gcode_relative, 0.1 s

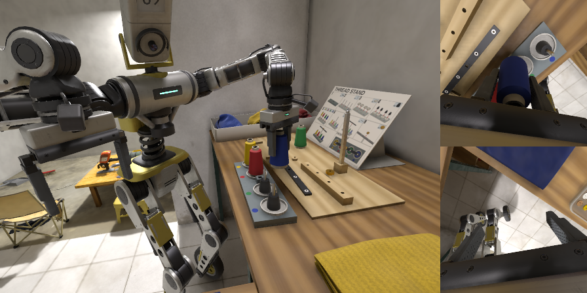R 310 -347 1037, 0 0 -100, 0 -100 0, 110. L 455 95 970, -1 0 -100, -29 -96 0, 51. Base. Camera 681 -445 1208, -60 72 -35, 79 61 -9

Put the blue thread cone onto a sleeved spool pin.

T2 G91 G1 X4.8 Y-22.2 Z0.9 A0.0 B0.0 C0.0 S40.7
